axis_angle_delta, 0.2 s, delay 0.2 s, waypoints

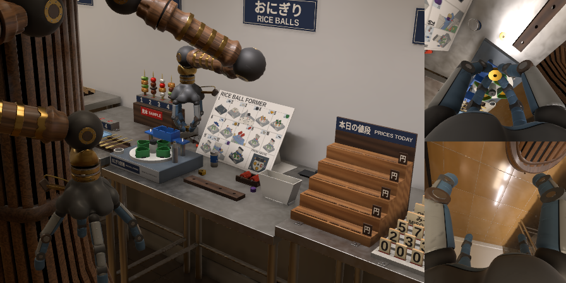R 301 -445 240, 0 0 -100, 77 64 0, 195, tips 0 -110 179, 109 0 179, 0 109 179, -109 0 179. L 147 635 191, 0 0 -100, 83 -56 0, 25, tips 0 22 178, 22 1 179, 1 -23 179, -22 0 178. Base. Camera 875 -1433 883, -27 90 -33, 96 29 1

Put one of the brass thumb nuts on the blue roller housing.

right position: 0.0 0.0 0.0; rotation: 0.08 0.15 0.99 0.6; thumb: 0.0 0.0 0.0; middle: 0.0 0.0 0.0; ring: 0.0 0.0 0.0
left position: -10.0 5.3 2.0; rotation: 0.00 0.01 1.00 27.5; gripper: 1.1; thumb: 0.0 -1.1 -0.5; index: -1.8 -0.1 -1.0; middle: -0.1 1.8 -0.9; ring: 1.7 0.2 -0.9
base: 0.0 0.0 0.0
